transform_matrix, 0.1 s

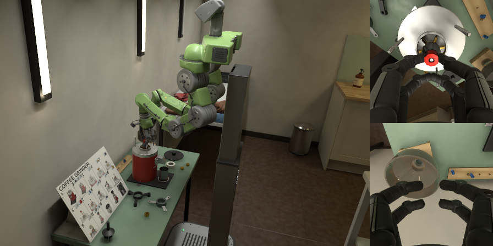R 473 -270 920, 26 0 -97, 0 100 0, 24, tips 18 -20 130, 18 20 131, -18 20 131, -18 -20 131. L 372 -7 978, -10 -11 -99, 72 -69 0, 16, tips 20 15 146, 18 -16 146, -18 -4 141, -18 5 141. Base. Camera -216 1537 1811, 21 -89 -40, -96 -26 7
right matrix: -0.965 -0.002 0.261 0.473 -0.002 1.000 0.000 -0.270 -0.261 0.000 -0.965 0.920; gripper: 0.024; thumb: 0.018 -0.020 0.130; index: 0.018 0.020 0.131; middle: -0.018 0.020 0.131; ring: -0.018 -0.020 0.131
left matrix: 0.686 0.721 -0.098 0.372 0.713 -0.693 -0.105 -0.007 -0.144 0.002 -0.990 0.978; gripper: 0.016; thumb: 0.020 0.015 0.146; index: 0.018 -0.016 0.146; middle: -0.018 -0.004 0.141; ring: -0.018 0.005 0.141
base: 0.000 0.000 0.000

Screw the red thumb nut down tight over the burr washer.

right matrix: -0.965 -0.002 0.261 0.473 -0.002 1.000 -0.001 -0.270 -0.261 -0.001 -0.965 0.920; thumb: 0.018 -0.019 0.130; index: 0.018 0.020 0.130; ring: -0.018 -0.019 0.131
left matrix: 0.824 0.554 -0.120 0.369 0.548 -0.832 -0.080 -0.004 -0.144 0.000 -0.990 0.978; gripper: 0.001; thumb: 0.018 -0.021 0.121; index: 0.018 0.034 0.107; middle: -0.018 0.031 0.111; ring: -0.018 -0.031 0.111
